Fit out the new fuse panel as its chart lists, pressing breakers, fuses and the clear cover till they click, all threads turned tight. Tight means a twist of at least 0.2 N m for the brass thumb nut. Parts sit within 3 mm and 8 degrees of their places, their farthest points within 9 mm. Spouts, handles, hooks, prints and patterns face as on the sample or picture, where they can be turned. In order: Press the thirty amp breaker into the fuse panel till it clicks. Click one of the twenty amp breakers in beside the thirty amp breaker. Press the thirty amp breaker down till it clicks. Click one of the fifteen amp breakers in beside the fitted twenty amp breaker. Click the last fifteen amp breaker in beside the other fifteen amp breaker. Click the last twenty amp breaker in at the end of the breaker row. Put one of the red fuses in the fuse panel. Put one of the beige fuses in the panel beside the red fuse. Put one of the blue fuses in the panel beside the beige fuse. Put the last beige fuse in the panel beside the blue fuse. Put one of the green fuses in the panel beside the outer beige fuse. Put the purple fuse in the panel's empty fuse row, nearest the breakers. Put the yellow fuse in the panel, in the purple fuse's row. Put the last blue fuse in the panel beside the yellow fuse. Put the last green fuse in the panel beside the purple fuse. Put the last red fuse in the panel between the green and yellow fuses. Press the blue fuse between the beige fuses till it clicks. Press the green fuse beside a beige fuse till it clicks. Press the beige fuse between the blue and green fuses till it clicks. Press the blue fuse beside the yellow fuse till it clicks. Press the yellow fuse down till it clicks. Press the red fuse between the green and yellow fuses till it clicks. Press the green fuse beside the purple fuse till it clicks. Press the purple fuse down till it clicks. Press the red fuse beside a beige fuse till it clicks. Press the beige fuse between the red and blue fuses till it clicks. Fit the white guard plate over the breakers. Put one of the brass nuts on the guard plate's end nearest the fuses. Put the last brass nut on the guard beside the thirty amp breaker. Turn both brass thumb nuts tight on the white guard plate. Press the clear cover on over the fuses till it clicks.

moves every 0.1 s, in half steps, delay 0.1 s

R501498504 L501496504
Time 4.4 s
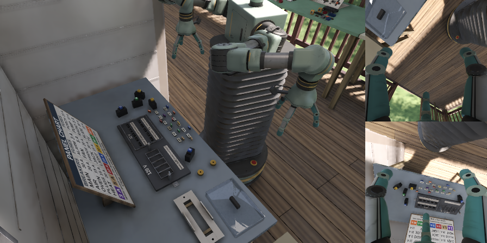C544 R503645526500600500529500404142t500418647i571541647m429541647e481600592 L596651408500600500471500596142t500582647i571459647m429459647e537607440

hold
L503496503
L507496502499498498500
L509496501499498496500
L513496499498496494500
L516494498498494490500e499524496
L519492499498492488500e497530497
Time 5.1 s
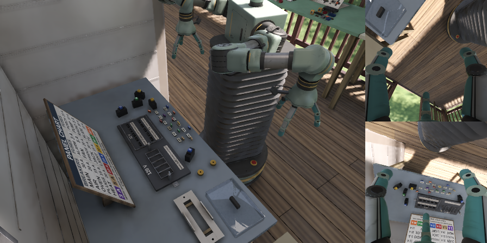C544 R503645526500600500529500404142t500418647i571541647m429541647e481600592 L597651407502600500470501595142t500582647i571459647m429459647e537608440

L523490498497492486500e500536494
L525488497496490484500e502536493
L528486496497490482500e505542490
L530484495497490480500e502544493
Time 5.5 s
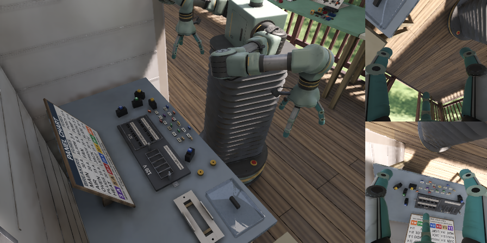C544 R503645526500600500529500404142t500418647i571541647m429541647e481600592 L600650407509600499466504594142t500582647i571459647m429459647e537612439

L532484494496488478500e503548492
Re500504500 L534482494493486477500e507554491
Re499500498 L536476493492486473500e511558489
L536472495493486471500e513562489
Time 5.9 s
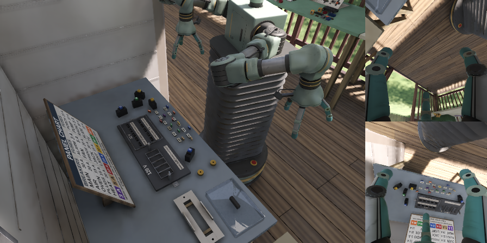C544 R503645526500600500529500404142t500418647i571541647m429541647e481600592 L605648405521598498461511591142t500582647i571459647m429459647e538620437

L536470493492486469500e514564491
L534468494492486467500e521568488
L531464492491486465500e524570489
L531462492488486462500e528574489
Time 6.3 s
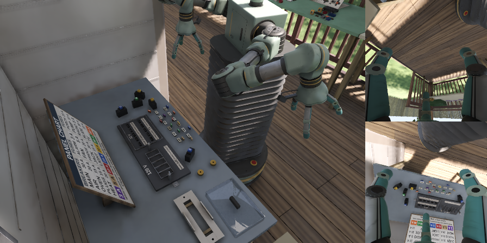C544 R503645526500600500529500404142t500418647i571541647m429541647e480600592 L611644403537593496456521587142t500582647i571459647m429459647e541629435

L527456492487486460500e531574490
L524454491486486458500e535576491
L518452491485488454500e543574490
L514450491484488453500e545578494
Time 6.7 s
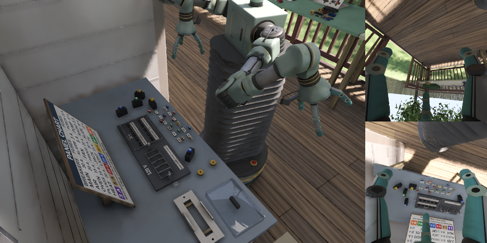C544 R503645526500600500529500404142t500418647i571541647m429541647e480600592 L616637402557582494456537582142t500582647i571459647m429459647e546641432

L507448491483490451500e551576493
L500448489485492448500e557572493
L492448490484492446500e562572495
L483450489483494444500e567568496
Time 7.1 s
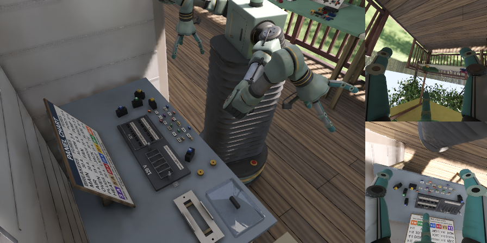C544 R503645526500600500529500404142t500418647i571541647m429541647e481600592 L618629400577563492464555575142t500582647i571459647m429459647e555653431

L474452488482498442500e572568498
L465456488482500441500e577564499
L453458488480504437500e582560501
L436462488482510430500e584556502
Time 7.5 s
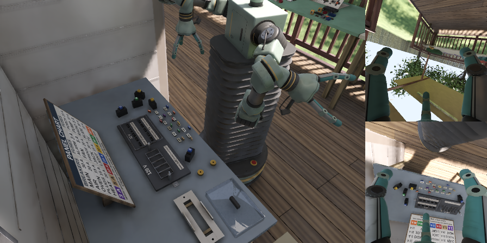C544 R503645526500600500529500404142t500418647i571541647m429541647e480600592 L615621397593535489482570569142t500582647i571459647m429459647e566664430

L411466487483518423500e586552506
L386476488488526417500e582548507
L363488490493532413500
L347504496499536413500
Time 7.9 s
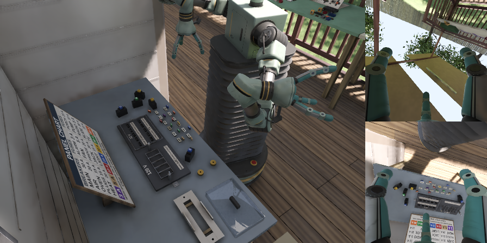C544 R503645526500600500529500404142t500418647i571541647m429541647e480600592 L602614394598493480518577561142t500582647i571459647m429459647e580673431

L335520505503540413500
L328532514503544413500
L321542523500550415500e542518510
L315546530494558412500e540508504
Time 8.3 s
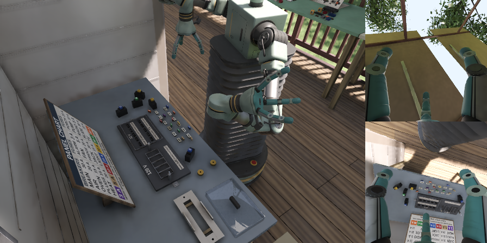C544 R503645526500600500529500404142t500418647i571541647m429541647e481600592 L576615393577450460564556552142t500582647i571459647m429459647e590678432

L305546540488570413500e539496496
L305546549484580414500e539482485
L310544557482586419500e536468478
L322544566484588425500e534458472
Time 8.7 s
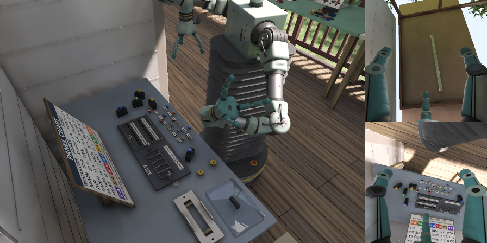C544 R503645526500600500529500404142t500418647i571541647m429541647e481600592 L543622398527421445596519521142t500582647i571459647m429459647e597678432

L336546571486586428500e528450468
L351552576488582430500e526446467
L365558577491576431500e522444468
L378562574493568430500e518440468
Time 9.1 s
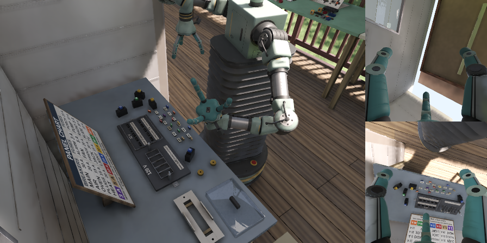C544 R503645526500600500529500404142t500418647i571541647m429541647e481600592 L514630408469418452594479474142t500582647i571459647m429459647e602672428

L392566571495562429500e514438469
L405568566495554431500e509444473
L418566559494548434500e505444474
L428562553493544436500e500450478
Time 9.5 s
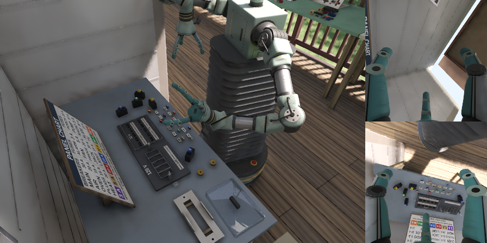C544 R503645526500600500529500404142t500418647i571541647m429541647e481600592 L494642420427437473565447446142t500582647i571459647m429459647e605663423

L437556549492540439500
L445550547491536442500
L452546548489534442500
L460544547486534446500
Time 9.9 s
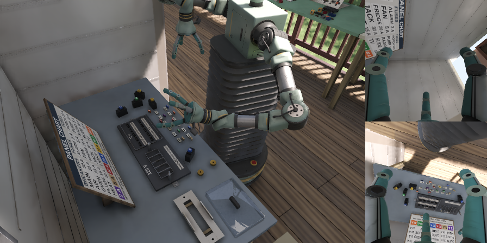C544 R503645526500600500529500404142t500418647i571541647m429541647e480600592 L481655429405469497526426437142t500582647i571459647m429459647e604653419

L467544549485534448500
L475548548483532449500
L481550546483530449500
L488550543481528450500
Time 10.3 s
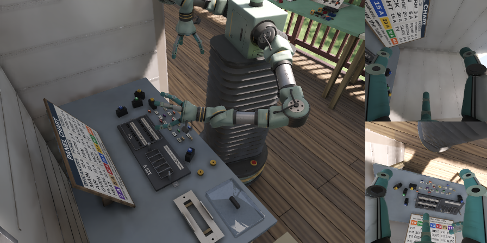C544 R503645526500600500529500404142t500418647i571541647m429541647e480600592 L476662436401494514496419441142t500582647i571459647m429459647e602649418

L497550537482526451500
L503548531480524452500
L511548524479522450500
L517544517479520450500
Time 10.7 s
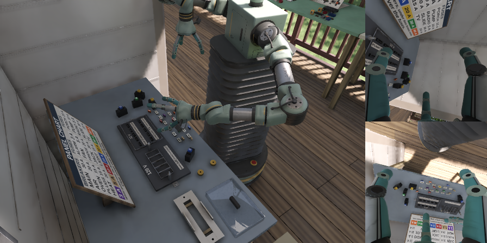C544 R503645526500600500529500404142t500418647i571541647m429541647e480600592 L475672442407523528466419453142t500582647i571459647m429459647e599645416

L524542508479516450500
L530538499478514453500
L535534491478510453500
L537530484478508455500
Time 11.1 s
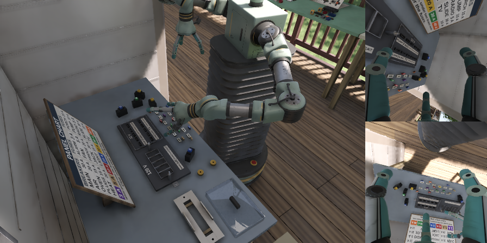C544 R503645526500600500529500404142t500418647i571541647m429541647e480600592 L478680444420550532441427467142t500582647i571459647m429459647e595641416

L541524478480506454500e475470497
L543518473481504456500
L546512470482500458500
L548506469482498460500
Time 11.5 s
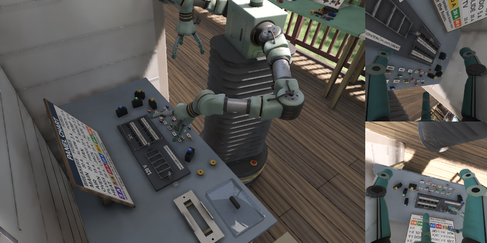C544 R503645526500600500529500404142t500418647i571541647m429541647e480600592 L484686440436572528423440477142t500582647i571459647m429459647e592637415

L550502468483496461500
L550496468484496463500
L550492468486494463500
L548488469486492464500
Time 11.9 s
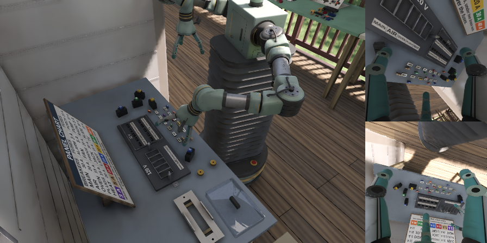C544 R503645526500600500529500404142t500418647i571541647m429541647e480600592 L492687434453586520412456481142t500582647i571459647m429459647e591633415

L548484469487492466500e485472499
L547482471489492470500
L545480472489490472500
L544478475490490474500
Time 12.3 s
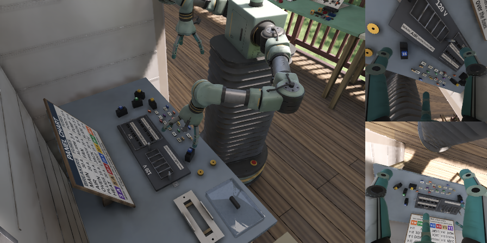C544 R503645526500600500529500404142t500418647i571541647m429541647e480600592 L500686429469594512406472479142t500582647i571459647m429459647e589629415

L541478478491490476500
L540478481493490477500
L537478484494490479500
L535478485495490481500
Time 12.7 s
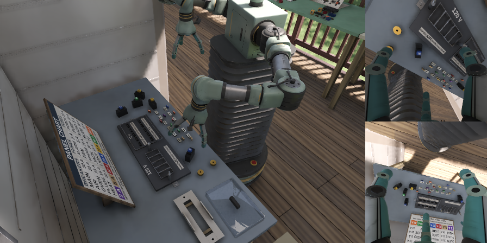C544 R503645526500600500529500404142t500418647i571541647m429541647e480600592 L508683424483598506404485474142t500582647i571459647m429459647e588625415

L532476488495490482500
L529478491494490485500
L525480493495490487500
L521482494496492489500
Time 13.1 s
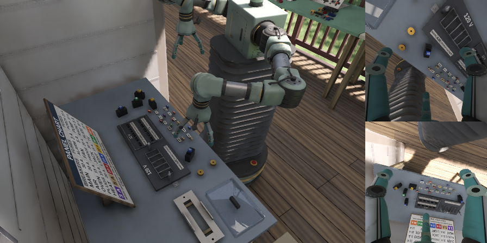C544 R503645526500600500529500404142t500418647i571541647m429541647e480600592 L513680421492600503405493470142t500582647i571459647m429459647e588623415

L519484495498494490500
L516486498499494492500
L515488499497496493500
L511490500498496494500
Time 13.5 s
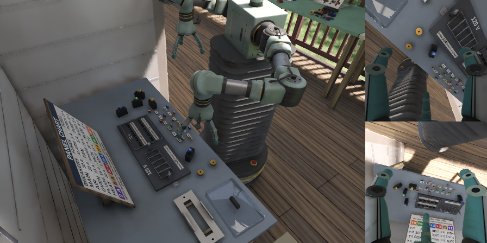C544 R503645526500600500529500404142t500418647i571541647m429541647e480600592 L516678420497600501406498466142t500582647i571459647m429459647e588622415

L509492501
hold
L503494501
hold
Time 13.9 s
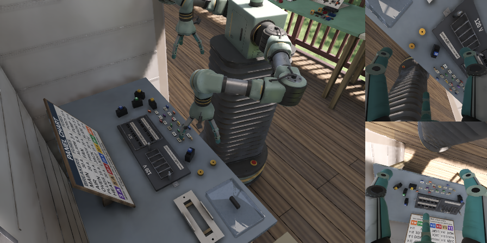C544 R503645526500600500529500404142t500418647i571541647m429541647e480600592 L517677420500600500406500465142t500582647i571459647m429459647e588621415

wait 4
L502494506
hold
L504494505
hold
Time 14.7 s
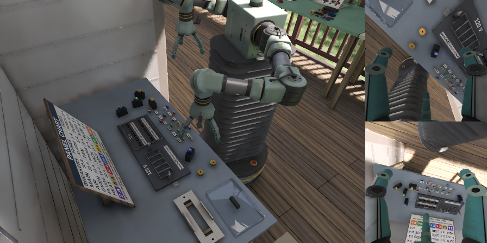C544 R503645526500600500529500404142t500418647i571541647m429541647e480600592 L517677420500600500407500465142t500582647i571459647m429459647e588621415

hold
L501496504
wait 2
B503505502
B509514507
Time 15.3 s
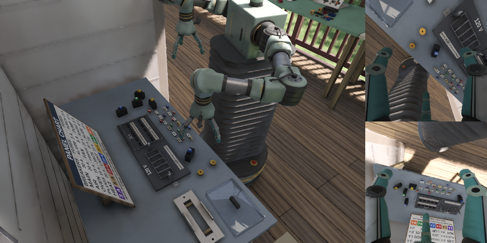C544 R503645526500600500529500404142t500418647i571541647m429541647e480600592 L518677420500600500407500464142t500582647i571459647m429459647e588621415

B516525512
B522535516
B527543519
B531549522
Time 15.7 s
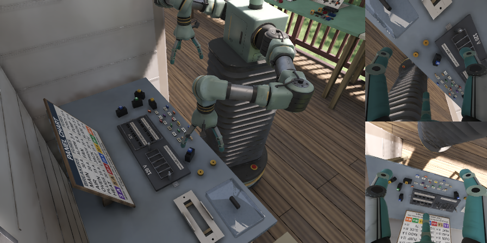C544 R501645510500600499532499405142t500418647i571541647m429541647e477600577 L519676404500600500408500461142t500582647i571459647m429459647e589621404

B533553524
B534555524
B535554524
B533553524
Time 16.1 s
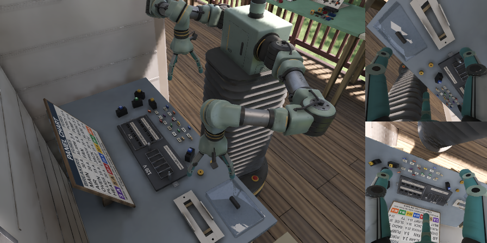C544 R498645478500600500539499408142t500418647i571541647m429541647e469600543 L524676373500600500411500454142t500582647i571459647m429459647e594621378

B531550523
B527543520
B522534516
B516525512
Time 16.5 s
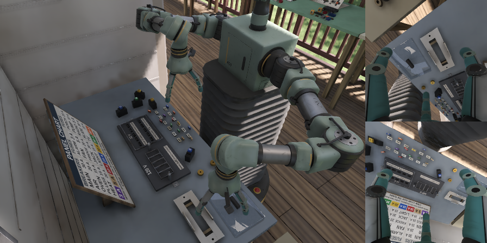C544 R496646444501600501545500411142t500418647i571541647m429541647e463600506 L530677342500600501414500448142t500582647i571459647m429459647e601621350

B510516507
hold
hold
hold
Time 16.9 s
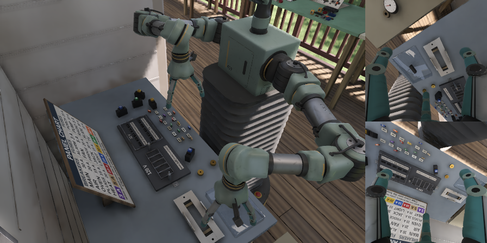C544 R498645439500600500547500411142t500418647i571541647m429541647e463600499 L533677337500600500415500447142t500582647i571459647m429459647e603621346

hold
hold
hold
hold
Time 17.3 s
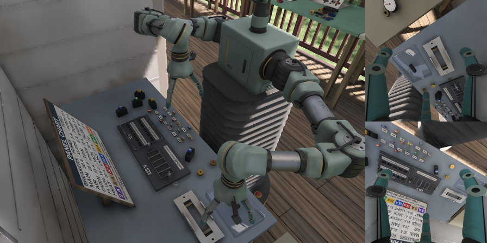C544 R498645440500600500547500411142t500418647i571541647m429541647e463600499 L532677338500600500415500447142t500582647i571459647m429459647e603621346

hold
hold
hold
hold
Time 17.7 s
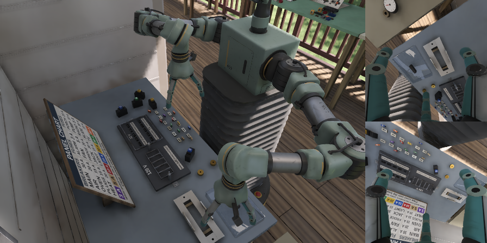C544 R498645439500600500546500411142t500418647i571541647m429541647e463600499 L532677338500600500415500447142t500582647i571459647m429459647e603621346

hold
hold
R498500507t500501500i499500500m501500500
R485512523t500509500i492496500m508496500
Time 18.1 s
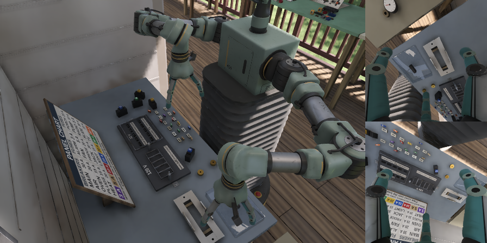C544 R498645439500600500546500411142t500418647i571541647m429541647e463600499 L532677338500600500415500447142t500582647i571459647m429459647e603621346

R468528544t500512500i490494500m510494500
R448550571t500511500i491494500m509494500
R430566591t500508499i491495499m509495499
R419576603t500506500i491495500m509495500
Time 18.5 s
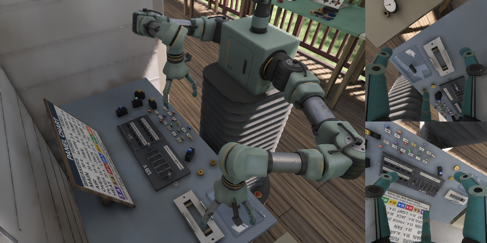C544 R492650446500600500546500411123t500431647i560535647m440535647e460603505 L532677338500600500415500447142t500582647i571459647m429459647e603621346

R417578609t500505500i491495500m509495500
R416580611t500506500i490494500m510494500
R418580610t500507500i490494500m510494500
R415580609t500508500i490494500m510494500
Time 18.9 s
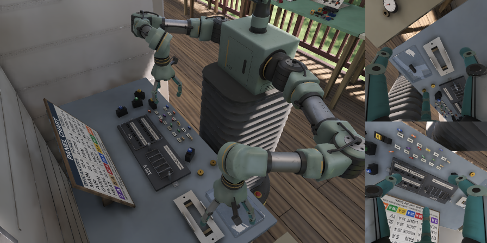C544 R478663463501600500546499411101t500438647i549528647m451528647e454612526 L532677338500600500415500447142t500582647i571459647m429459647e603621346

R415580609t500508500i490494500m510494500
R415580609t500508500i490494500m510494500
R416582611t500508500i490494500m510494500
R414580612t500508500i489494500m511494500
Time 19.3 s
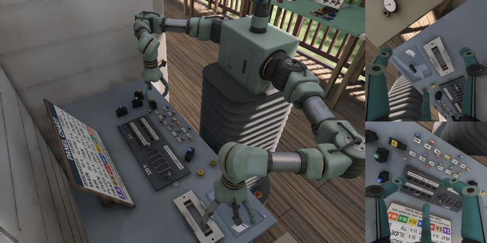C544 R464677480501600500546499411076t500448647i537521647m463521647e455620547 L532677338500600500415500447142t500582647i571459647m429459647e603621346

R414580612500502500500t500511500i489494500m511494500
R415580609t500512500i489494500m511494500
R415580609t500512500i490494500m510494500
R415580609t500512500i495497500m505497500
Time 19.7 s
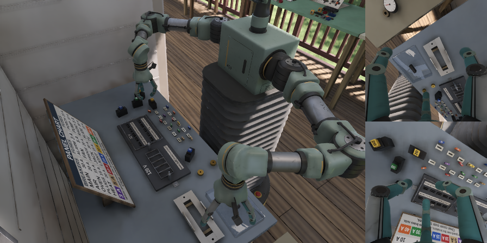C544 R450690497501600500546499411049t500461647i525515647m475515647e459627565 L532677338500600500415500447142t500582647i571459647m429459647e603621346

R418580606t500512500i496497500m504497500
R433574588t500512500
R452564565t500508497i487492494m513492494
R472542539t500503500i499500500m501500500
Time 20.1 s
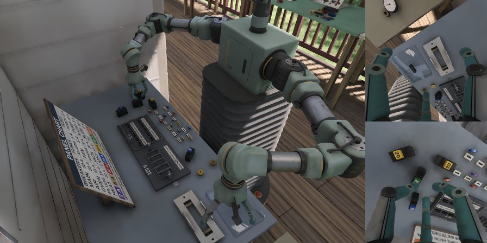C544 R438703513501600500546499411031t500475647i520511647m480511647e465632576 L532677338500600500415500447142t500582647i571459647m429459647e603621346

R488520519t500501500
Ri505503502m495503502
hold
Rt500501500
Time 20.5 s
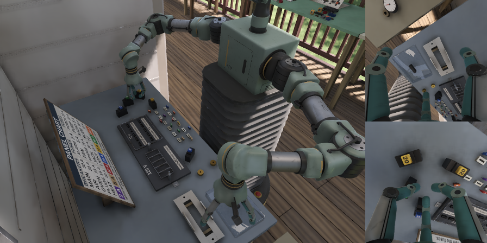C544 R435707516501600500546499411028t500477646i518511647m482511647e466634578 L532677338500600500415500447142t500582647i571459647m429459647e603621346

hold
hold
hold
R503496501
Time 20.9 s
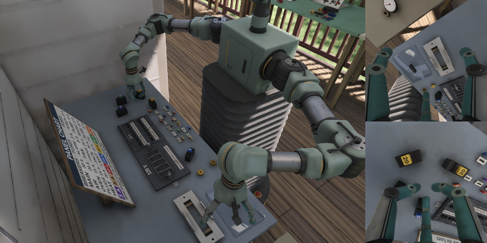C544 R435707516501600500546500411027t500478646i519511646m481511646e466634578 L532677338500600500415500447142t500582647i571459647m429459647e603621346

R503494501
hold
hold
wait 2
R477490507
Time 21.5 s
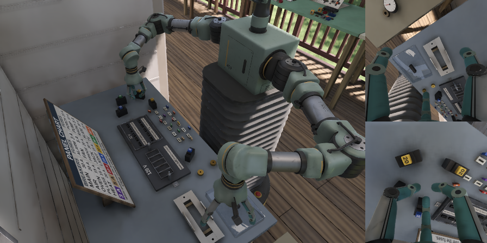C544 R435707516501600500546500411027t500478646i519511646m481511646e466633578 L532677338500600500415500447142t500582647i571459647m429459647e603621346

R449482511
R409482520
R385490524
R388504526
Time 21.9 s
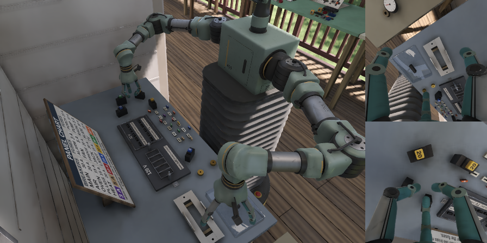C544 R426705518501600500546499411027t500478646i519511646m481511646e465633577 L532677338500600500415500447142t500582647i571459647m429459647e603621346

R410512521
R446512514
hold
hold
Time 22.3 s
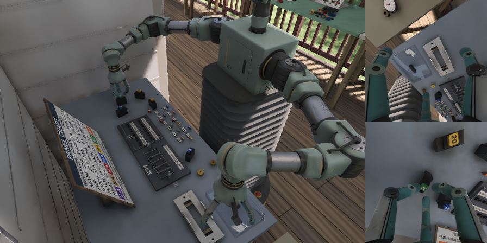C544 R412707521501600500546499411027t500478646i519511646m481511646e462633570 L532677338500600500415500447142t500582647i571459647m429459647e603621346

hold
R500498500
hold
hold
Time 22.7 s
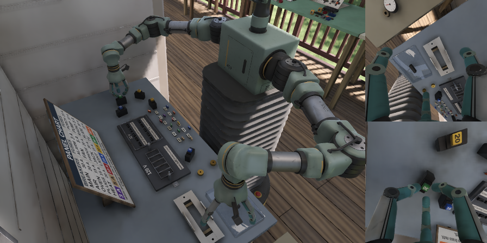C544 R412707521501600500546499411027t500478646i519511646m481511646e462633569 L532676338500600500415500447142t500582647i571459647m429459647e603621346

hold
R503506503500506500500
R501512504500510500500
R501518504
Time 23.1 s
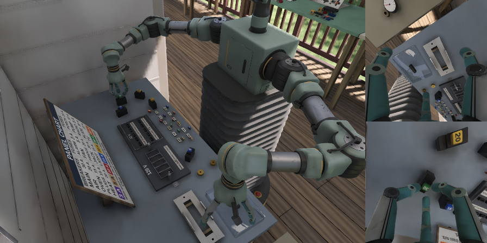C544 R411707521501600500544499410027t500478646i519511646m481511646e462634569 L532677338500600500415500447142t500582647i571459647m429459647e603621346

R501518502
hold
R503506501
R503500501
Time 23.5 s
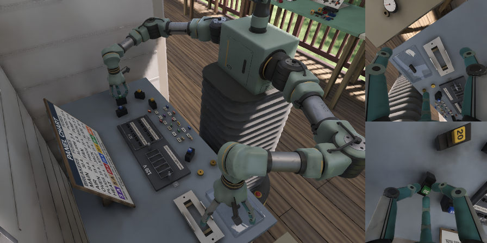C544 R411710521501600500542499409027t500478646i519511646m481511646e462635569 L532677338500600500415500447142t500582647i571459647m429459647e603621346

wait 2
Rt500503500i497498500m503498500
Rt500504500i496498500m504498500
Rt500504500i496498500
Rt500504500i496498500m504498500
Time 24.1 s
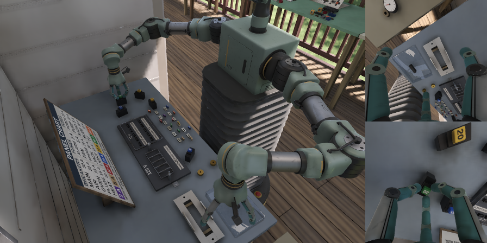C544 R411710521501600500542499409023t500481646i517510646m483510646e462636569 L532677338500600500415500447142t500582647i571459647m429459647e603621346

Rt500504500i496498500m504498500
Rt500504500i499500500m501500500
Rt500501500i499499499m501499499
Rt500503498i495497497m506497497
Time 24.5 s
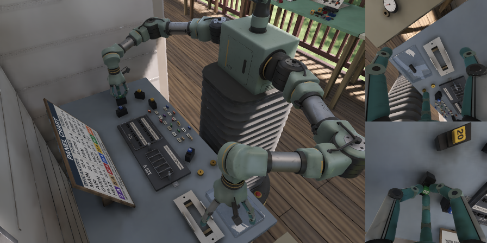C544 R411710521501600500542500409017t500484647i515508647m485508647e462635569 L532677338500600500415500447142t500582647i571459647m429459647e603621346

Rt500505497i490494495m510494495
Rt500508496i488493494m512493494
Ri488494494
R503498501
